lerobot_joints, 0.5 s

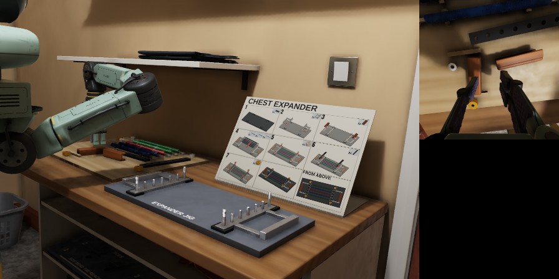R joints 32 113 -74 111 -63 95 94, 592 204 75, 0 -1 -100, -18 -98 1, 44. Torso joints 555. Base. Camera -178 -998 354, 75 64 -19, 66 -75 5
{"j1.pos": 32.2, "j2.pos": 113.2, "j3.pos": -74.4, "j4.pos": 111.3, "j5.pos": -62.8, "j6.pos": 95.4, "j7.pos": 94.0, "grip.pos": 36, "t1.pos": 554.9, "forward.pos": 0.0, "left.pos": 0.0, "turn_left.pos": 0.0}

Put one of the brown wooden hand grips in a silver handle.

{"j1.pos": 25.3, "j2.pos": 110.0, "j3.pos": -75.6, "j4.pos": 108.1, "j5.pos": -66.4, "j6.pos": 96.6, "j7.pos": 97.9, "grip.pos": 36, "t1.pos": 554.8, "forward.pos": 0.0, "left.pos": 0.0, "turn_left.pos": 0.0}
